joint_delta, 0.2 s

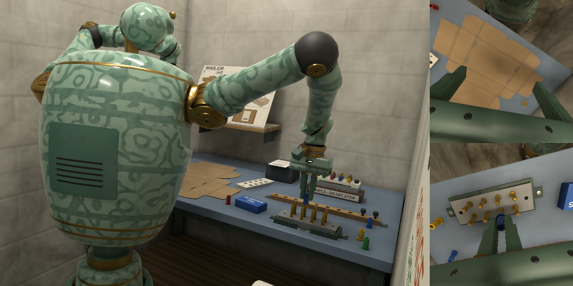R joints 57 133 -81 131 115 -62 32, 186 -524 891, 0 1 -100, 31 95 1, 12. L joints 141 11 -96 108 157 -97 121, 349 -15 1093, 0 0 -100, 0 100 0, 110. Torso joints 256. Base. Camera -804 -456 1203, 96 21 -18, 23 -97 7

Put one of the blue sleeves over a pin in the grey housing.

R499495495499491506503488 B500500500
